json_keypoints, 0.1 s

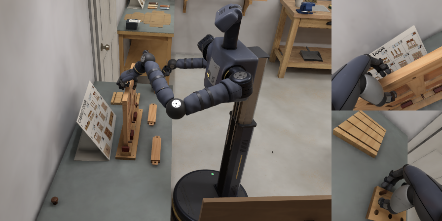R 283 -583 43, -1 0 -100, 92 -40 0, 25, tips 15 27 125, 24 67 126, 7 67 125, -10 40 66, -22 39 59. L 556 -87 360, -4 -17 -99, -97 26 0, 42, tips 15 -18 125, 24 -75 126, 6 -76 125, -10 -40 66, -22 -39 59. Base. Camera 759 1440 1268, -22 -80 -56, -97 23 5
{"right": {"points": [283.6, -582.5, 162.9, 262.4, -573.8, 43.0, 303.4, -591.7, 42.8], "thumb": [14.7, 26.9, 124.6], "index": [23.8, 66.6, 125.6], "middle": [6.5, 66.6, 125.4], "ring": [-9.9, 40.4, 66.3], "little": [-21.6, 39.0, 59.4]}, "left": {"points": [560.4, -66.7, 478.3, 525.6, -78.8, 360.0, 585.5, -94.8, 360.2], "thumb": [15.1, -18.3, 124.6], "index": [23.6, -74.9, 125.6], "middle": [5.9, -75.7, 124.9], "ring": [-9.7, -40.2, 66.2], "little": [-21.6, -39.0, 59.1]}, "base": [0.0, 0.0, 0.000]}

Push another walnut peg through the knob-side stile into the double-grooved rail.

{"right": {"points": [283.6, -582.6, 163.0, 267.1, -576.0, 43.1, 298.5, -589.7, 42.9], "thumb": [14.7, 32.9, 124.6], "index": [23.8, 60.6, 125.6], "middle": [6.5, 61.6, 125.4], "ring": [-9.9, 40.5, 66.5], "little": [-21.1, 39.6, 58.9]}, "left": {"points": [560.5, -66.6, 478.4, 530.5, -80.0, 360.1, 580.8, -93.4, 360.3], "thumb": [15.1, -24.3, 124.6], "index": [23.6, -68.9, 125.6], "middle": [5.9, -71.7, 125.9], "ring": [-9.7, -40.2, 66.3], "little": [-21.0, -38.9, 58.2]}}
